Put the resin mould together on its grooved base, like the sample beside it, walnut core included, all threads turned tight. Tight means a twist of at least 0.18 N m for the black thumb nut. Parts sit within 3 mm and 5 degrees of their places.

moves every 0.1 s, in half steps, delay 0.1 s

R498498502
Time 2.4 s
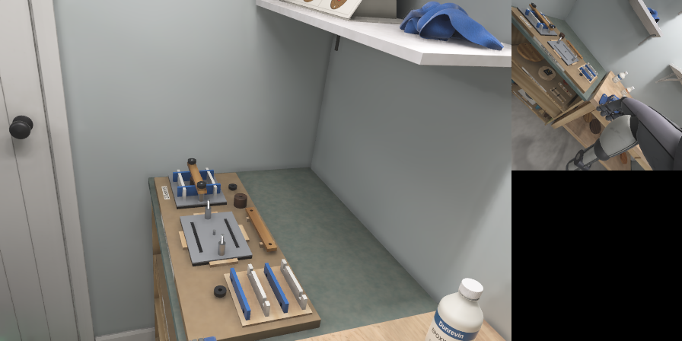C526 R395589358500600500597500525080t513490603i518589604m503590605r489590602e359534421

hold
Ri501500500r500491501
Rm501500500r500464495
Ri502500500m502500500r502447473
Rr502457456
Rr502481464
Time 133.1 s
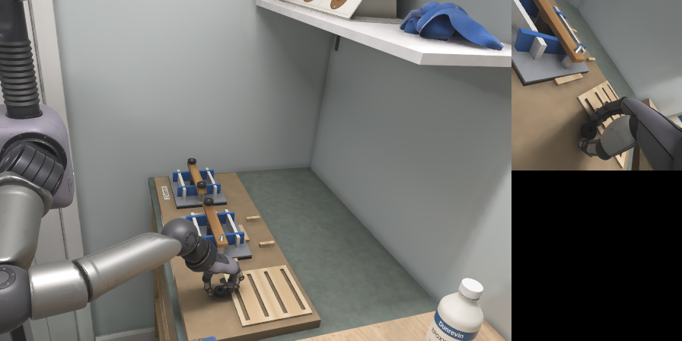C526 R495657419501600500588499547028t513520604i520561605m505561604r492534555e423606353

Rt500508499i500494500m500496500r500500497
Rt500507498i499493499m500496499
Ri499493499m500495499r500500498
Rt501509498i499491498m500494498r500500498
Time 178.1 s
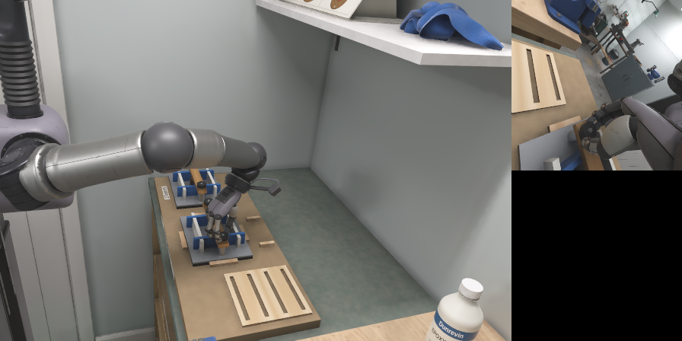C526 R493643450500600500428500431019t509521604i519553606m505552605r491536547e467573414

R498498502500562500500t513525491m500488494
R500498502500546500500t515524492i498486495m500489495
Rt516522493
R500498502500512500500t517520494m499490495
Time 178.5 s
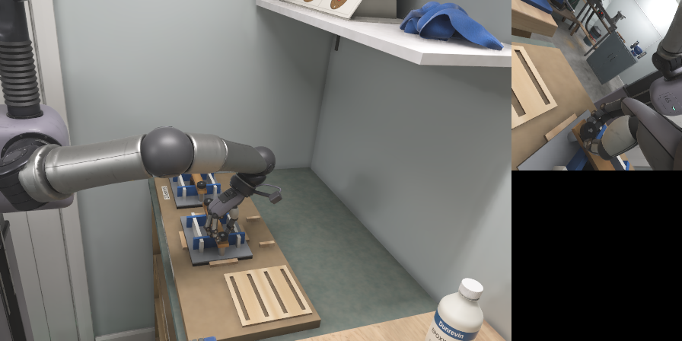C526 R493644450500600500411500455018t506522604i521552605m505552605r491536547e467574412

Rt516518495i496487496m499490496
Rt513518495
Rt511520493i497487495m500488495
hold
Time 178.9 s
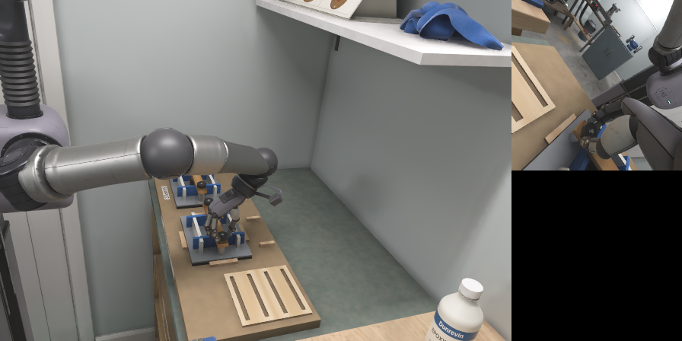C526 R493643450500600500410500457020t512520604i520552605m505553605r491536547e467574412

hold
Rt512523492i498486494m500487494
Rt512524492
Rt512525491i497485494m499486494
Rt511526491
hold
Rt511527490
R498498502500508500500t511528489i497484493m501485493
R498498504500522500500t503525491
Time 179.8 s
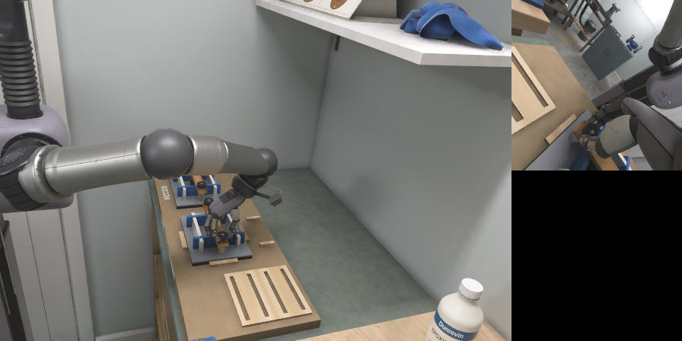C526 R493644450500600500409500458017t519522604i519551605m504553605r491536547e467575412

R499498506502526500500t498520492m500485492
Rt491513495i500490497m499489495
Rt491503499i501495498m499493497
Rt491497501i501497499m500495498
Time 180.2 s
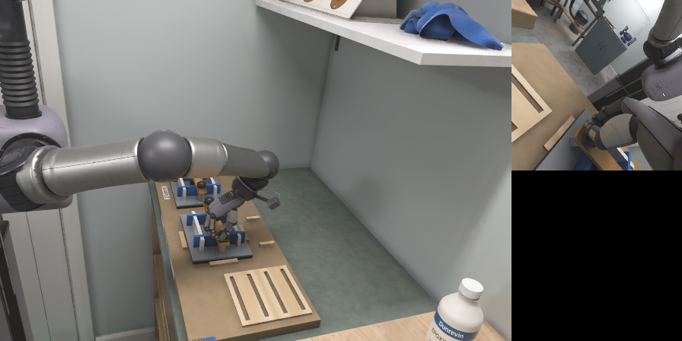C526 R492643449500600500405500468000t524541598i518545603m505548603r491536547e467575410

Rt490493503i500499500m500497499
R503498510500500498500t490489505i500501501m500499500
Rt489487505i500502500m500500501
Rt489485506i500503501m500501501
R503500512t489488505i500498500m500497500r501500501
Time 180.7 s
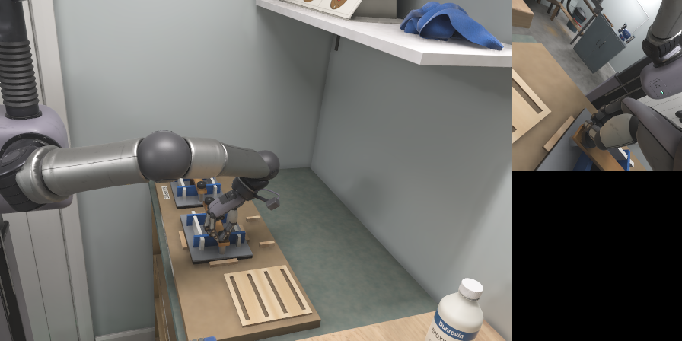C526 R492643449500600500405500470000t524539599i519548604m505550604r491536547e467575410

Rt489487505i501498501m500497500r501499502
Rr500499503
Rt489487505i500499500r500499503
Rt489486505m500498500r500499503
